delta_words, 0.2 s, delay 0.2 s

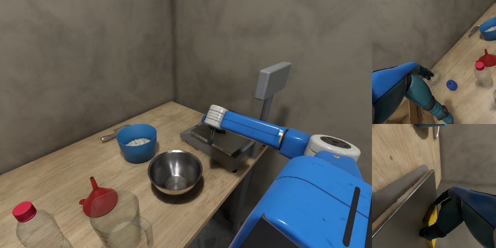R 142 460 712, 56 70 44, -62 0 78, 46, tips 15 5 124, 15 89 125, 6 43 70. L -419 200 76, 0 100 0, 68 0 -73, 96, tips 15 12 123, 21 -106 124, 4 -106 125. Base. Head -43 31. Camera 482, 0 52 85, 100 0 0

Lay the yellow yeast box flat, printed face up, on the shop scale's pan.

R left 2 up 17 near 3 open 6t500497500i500503500m500501503 L right 0 B500500500
